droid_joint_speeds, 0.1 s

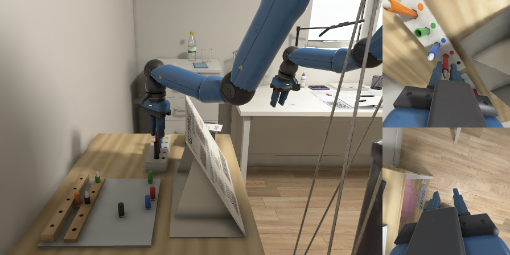R joints -28 40 47 -4 -69 3, 657 81 952, 30 9 -95, 43 -90 5, 34. L joints 51 18 80 0 -98 -96, 375 576 919, 0 -1 -100, -71 -70 0, 23. Torso joints 804. Base. Camera -696 461 1345, 94 0 -35, 0 -100 1

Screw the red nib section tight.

[0.00, -0.01, 0.01, 0.00, -0.01, 0.00, 0.63, 0.01, 0.00, 0.00, 0.00, -0.02, 2.12, 0.76, 0.000, 0.000, 0.000, 0.00]
